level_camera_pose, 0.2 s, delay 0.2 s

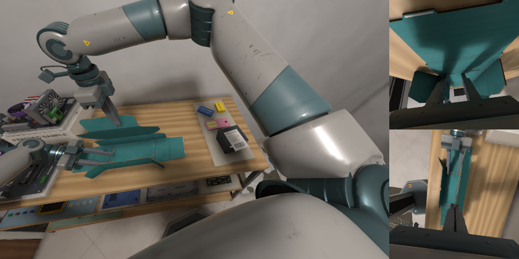R -294 363 341, 0 100 1, -15 -1 99, 2. L -421 588 295, 82 57 12, -15 0 99, 44. Base. Head -24 50. Camera 607, 0 77 64, 100 0 0
R427591335500600501485499599002 L395647324582557512485500599044 B500500500 E500500

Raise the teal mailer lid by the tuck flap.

R423588356504598480485521597042 L395647324581557512485500599044
